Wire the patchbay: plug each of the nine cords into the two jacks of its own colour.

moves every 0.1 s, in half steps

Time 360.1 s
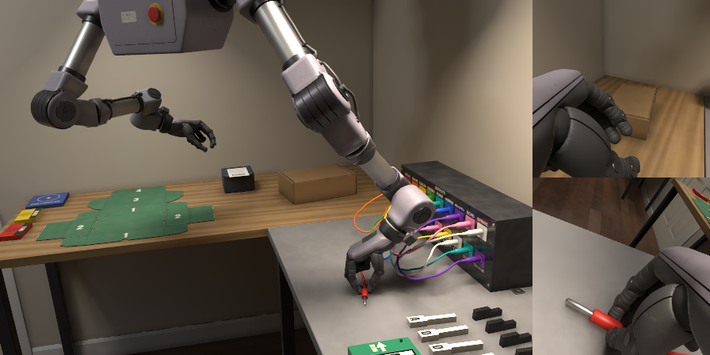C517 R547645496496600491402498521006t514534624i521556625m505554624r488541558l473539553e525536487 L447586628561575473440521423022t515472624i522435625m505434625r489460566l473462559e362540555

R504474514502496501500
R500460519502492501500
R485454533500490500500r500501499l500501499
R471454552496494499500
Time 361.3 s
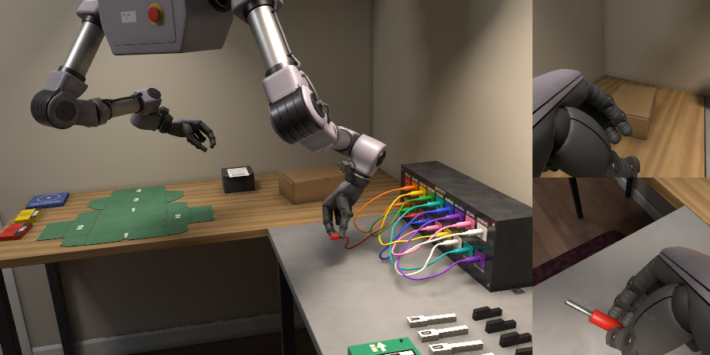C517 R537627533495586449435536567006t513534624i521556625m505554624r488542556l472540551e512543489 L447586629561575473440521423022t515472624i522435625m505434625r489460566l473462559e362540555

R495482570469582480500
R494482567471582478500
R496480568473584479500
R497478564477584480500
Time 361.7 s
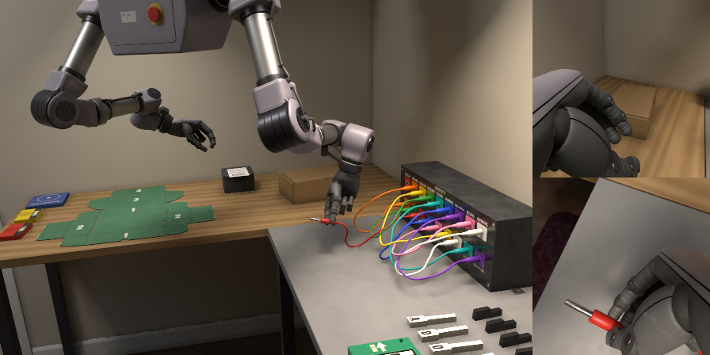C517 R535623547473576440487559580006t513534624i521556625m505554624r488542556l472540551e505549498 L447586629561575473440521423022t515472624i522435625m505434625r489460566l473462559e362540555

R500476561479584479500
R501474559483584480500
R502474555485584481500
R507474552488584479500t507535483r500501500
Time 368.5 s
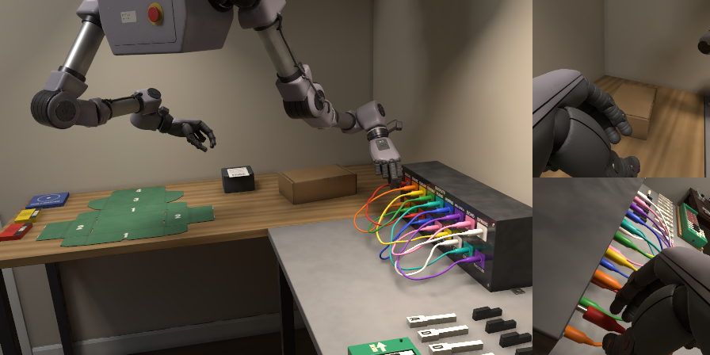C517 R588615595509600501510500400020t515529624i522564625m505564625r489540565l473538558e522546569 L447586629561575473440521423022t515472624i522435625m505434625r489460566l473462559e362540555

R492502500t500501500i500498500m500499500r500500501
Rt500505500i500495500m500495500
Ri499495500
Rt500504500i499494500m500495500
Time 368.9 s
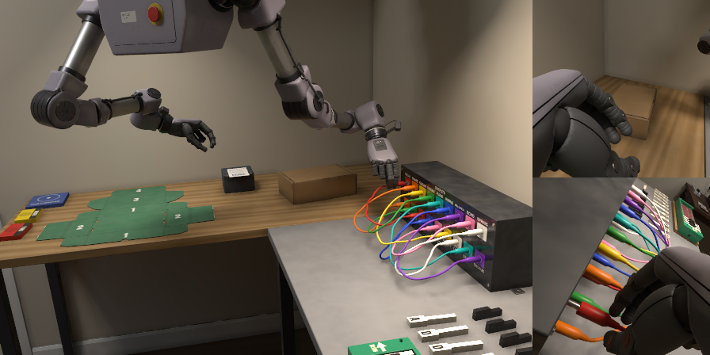C517 R586616595509600501507500400013t515533624i522560626m505561625r489540566l473537559e521547568 L447586629561575473440521423022t515472624i522435625m505434625r489460566l473462559e362540555

Rt500504500i499494500m500495500
Rt500504500i499494500m500495500
Rt500504500i499494499m500495500
Rt500499500i500499499m500495500
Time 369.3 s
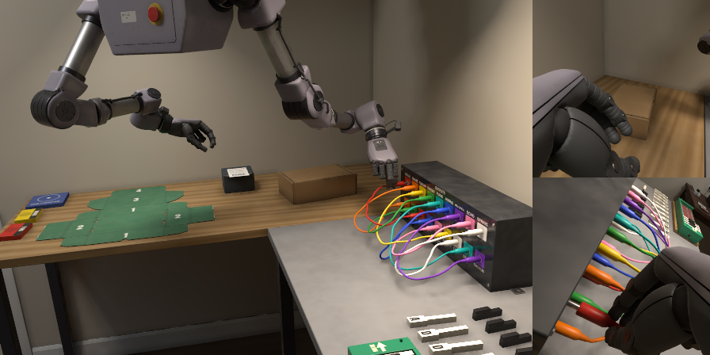C517 R586616594509600501506500400005t515536625i521556626m505555625r489540566l473537559e521547568 L447586628561575473440521423022t515472624i522435625m505434625r489460566l473462559e362540555

Rm500495500
Rm500494500
Rm500494500
Rt501509498i500496499m500495498
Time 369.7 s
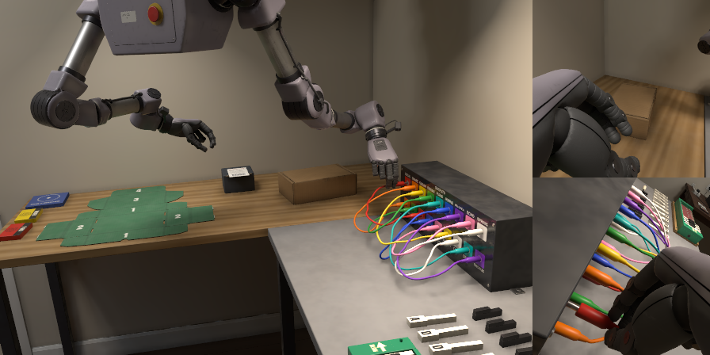C517 R586615594509600501507500400005t515534625i521555625m505552626r489540566l473537559e521547568 L447586628561575473440521423022t515472624i522435625m505434625r489460566l473462559e362540555

Rt503526490i499488495m500488492r500500498l500501498
Rt505540480i498481491m500481487r500500497l500500497
Rt507542475i498479489m500478485
Rt507541476m500479486r500500497l500500498
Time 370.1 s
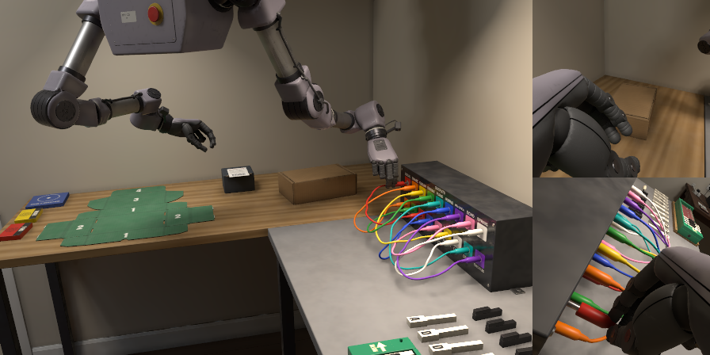C517 R586615594509600501507500400000t514537624i521553625m505551626r489540563l473538557e521547568 L447586628561575473440521423022t515472624i522435625m505434625r489460566l473462559e362540555

Rt507541476m500478486r500500497l500500498
Ri498479490l500500498
Rt507541476i498478490r500500497l500500498
R502500501l500501498
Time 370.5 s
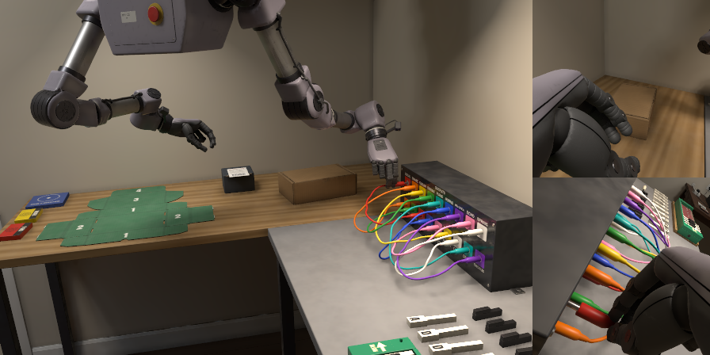C517 R586615594509600501507500400000t514538624i521553625m505551626r489540560l473538554e521547568 L447586628561575473440521423022t515472624i522435625m505434625r489460566l473462559e362540555

R510498503t507542476i498478489m500477485r500501497l500501498
R520494504
R522492505
R524492505501500498500i498477488r500501499l500501499
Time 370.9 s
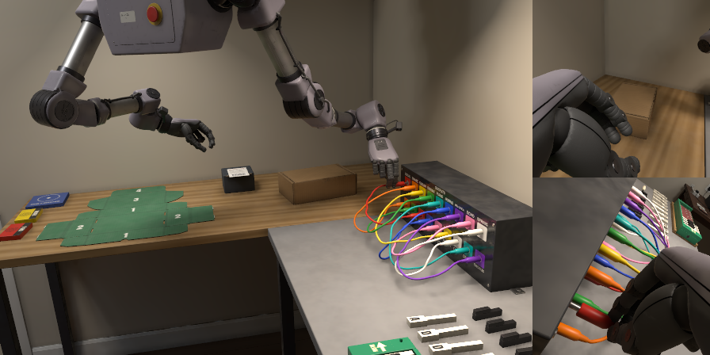C517 R587615594508600500506500400000t514538624i521553625m505551626r488541557l473539552e522546569 L446586628561575473440521423022t515472624i522435625m505434625r489460566l473462559e362540555

R524490505
R525490506
R527490508r500501499l500501499
R523492507
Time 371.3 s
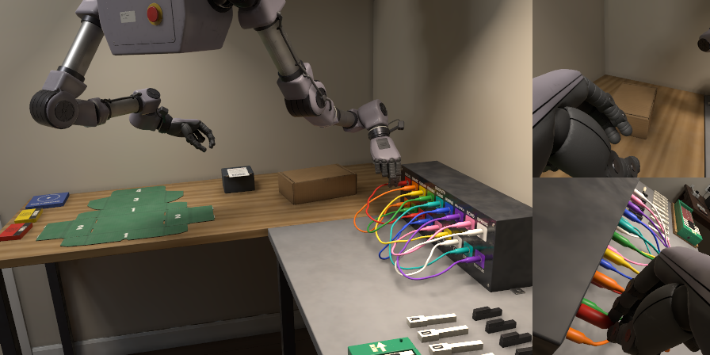C517 R589615595508600500506500400000t514538624i521553625m505551626r488542556l472540551e524545570 L446586628561575473440521423022t515472624i522435625m505434625r489460566l473462559e362540555

R517494505
R517492505
hold
hold
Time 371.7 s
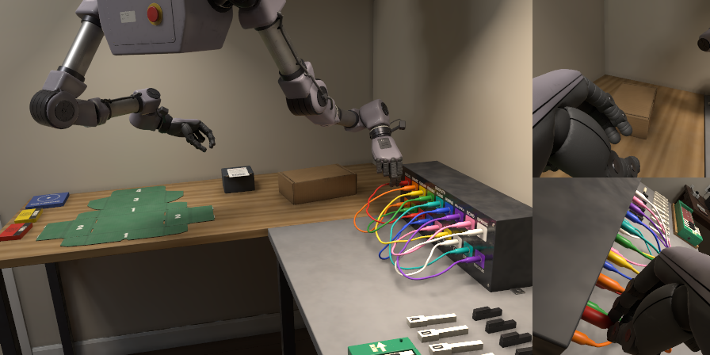C517 R589615595508600500506500400000t514538624i521553625m505551626r488543556l472540551e524544570 L446586628561575473440521423022t515472624i522435625m505434625r489460566l473462559e362540555

R519494506
R524494505
R525494506
R529494507
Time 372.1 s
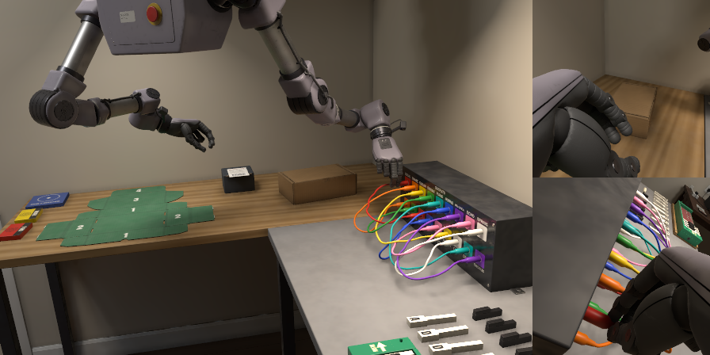C517 R589615595507600500506499400000t514538624i521553625m505551626r488543556l472540551e525543571 L446586628561575473440521423022t515472624i522435625m505434625r489460566l473462559e362540555

hold
hold
hold
R513496504t507538479i498480490m500480487r500500501l500500501
R501498503t504521491i499492496m500493494r500499504l500499504
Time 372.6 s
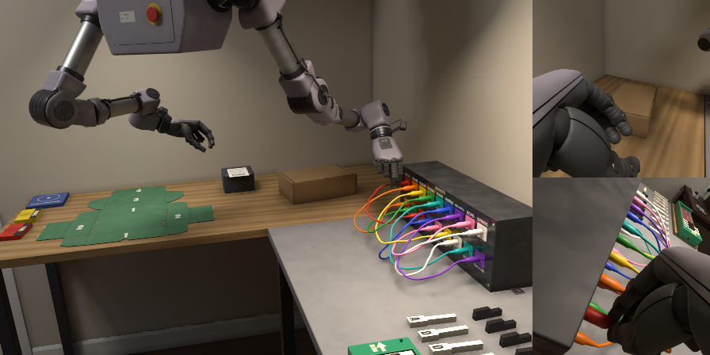C517 R589615595507600500506500400000t514538624i521553625m505551626r488543556l472540551e525544571 L446586628561575473440521423022t515472624i522435625m505434625r489460566l473462559e362540555

R499500502t502499499i501508500m500509499r500500507l501498506
Rt501490501i501513501m500513500r500498508l500499506
Rt501488501i501511500m500512500r500498506l500499504
Rl500499503
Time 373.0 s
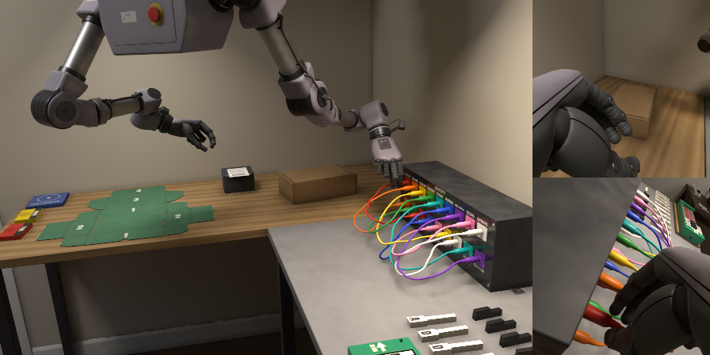C517 R589615595509600501506500400014t515534624i522563626m505562625r489541564l473539557e524545570 L447586629561575473440521423022t515472624i522435625m505434625r489460566l473462559e362540555

R498500499t500497500i500501499m500502499
R498496499m500499500r500500501
R496490499i500499500m500499500
R490482499503500499500
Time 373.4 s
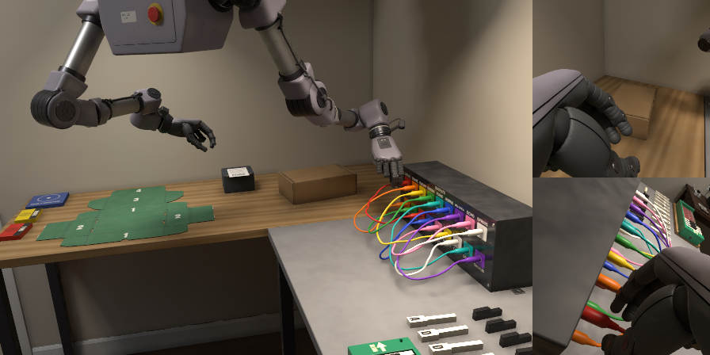C517 R589614595509600501506500400023t515528624i522566625m505565625r489540566l473537559e523545569 L447586629561575473440521423022t515472624i522435625m505434625r489460566l473462559e362540555

R476474497507498498500
R459472491516492497500
R439476487528480496500
R425484485537462501500
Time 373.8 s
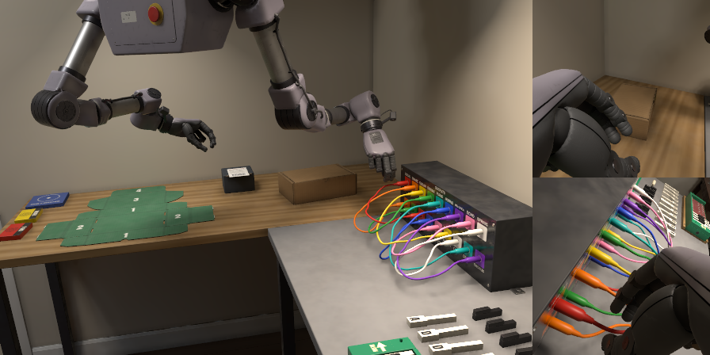C517 R581608594511599513513512402022t515528624i522565625m505565625r489540566l473537559e513553557 L447586629561575473440521423022t515472624i522435625m505434625r489460566l473462559e362540555

R421490486541444509500
R422492488541428515500
R425494491537418516500
R428494496532414512500
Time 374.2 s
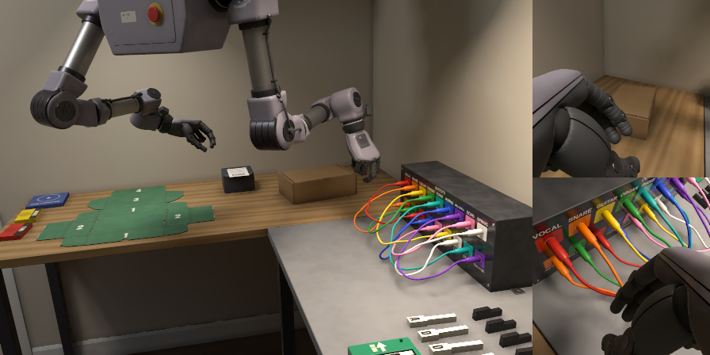C517 R564606593489591540553540425022t515528624i522565625m505565625r489540566l473537559e499559534 L447586628561575473440521423022t515472624i522435625m505434625r489460566l473462559e362540555

R425494500531410509500
R421494498530408505500
R418494500531408501500
R415492503532410497500
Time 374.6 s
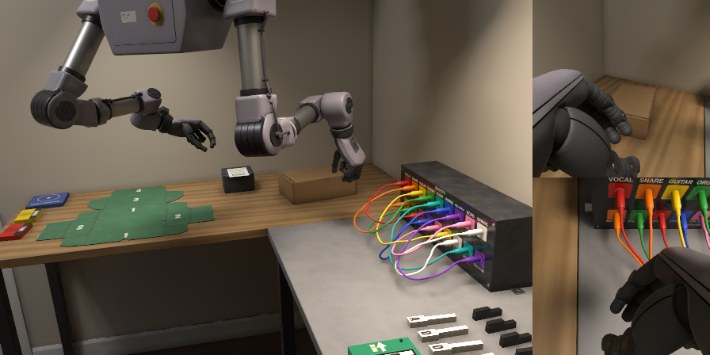C517 R547604593458581541583552482022t515528624i522565625m505565625r489540566l473537559e491557516 L447586628561575473440521423022t515472624i522435625m505434625r489460566l473462559e362540555

R413490502535412494500
R407486503539416489500
R401482501545418485500
R396476503553424479500
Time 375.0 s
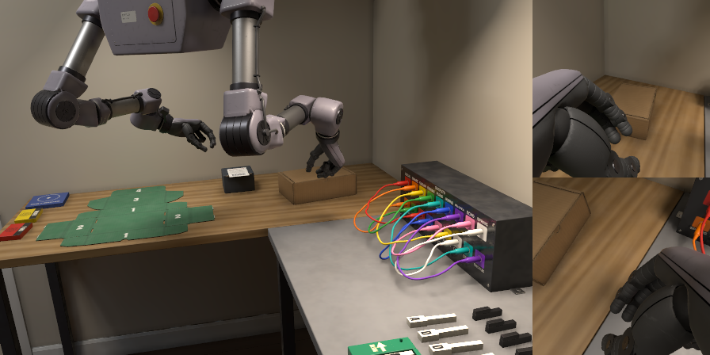C517 R527601593442576530578542546022t515528624i522565625m505565625r489540566l473537559e484552502 L447586629561575473440521423022t515472624i522435625m505434625r489460566l473462559e362540555

R395466501558432474500
R398456500559442470500
R413448498557456465500
R439450500547470469500
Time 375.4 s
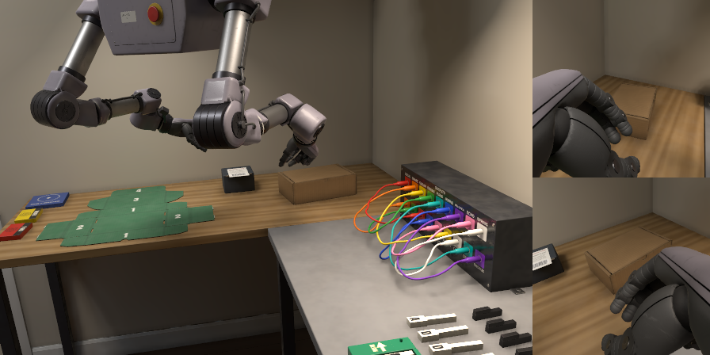C517 R507592593445575536555500583022t515528624i522565625m505565625r489540566l473537559e472544491 L447586628561575473440521423022t515472624i522435625m505434625r489460566l473462559e362540555

R463460499534480477500
R484476499521490488500
hold
R498498499
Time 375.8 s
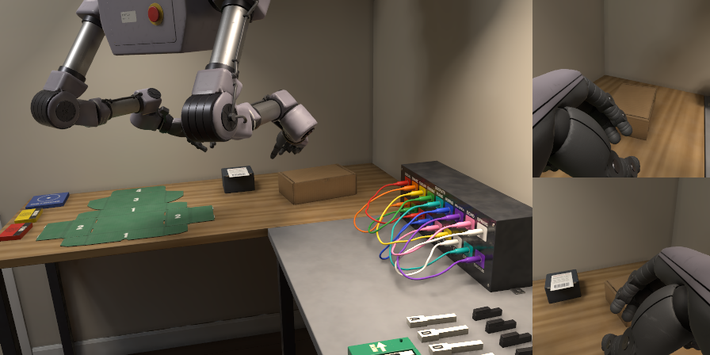C517 R502586593451575545546479586022t515528624i522565625m505565625r489540566l473537559e469540486 L447586628561575473440521423022t515472624i522435625m505434625r489460566l473462559e362540555

hold
hold
hold
hold
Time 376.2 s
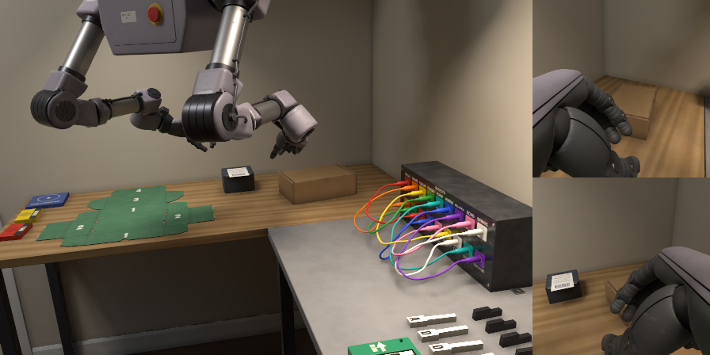C517 R502586593450574545546479586022t515528624i522565625m505565625r489540566l473537559e469540486 L447586629561575473440521423022t515472624i522435625m505434625r489460566l473462559e362540555

hold
hold
hold
hold
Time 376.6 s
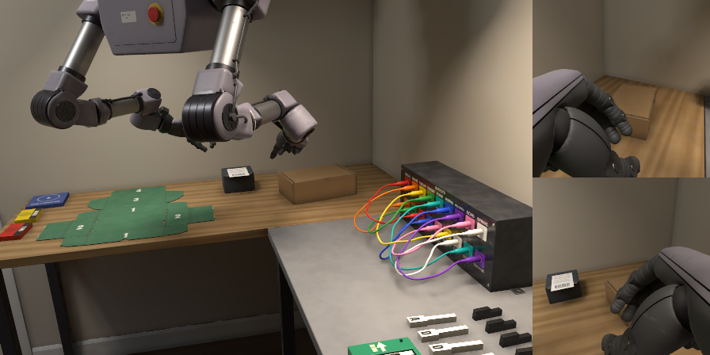C517 R502586593450574545546479586022t515528624i522565625m505565625r489540566l473537559e469540486 L447586629561575473440521423022t515472624i522435625m505434625r489460566l473462559e362540555

done
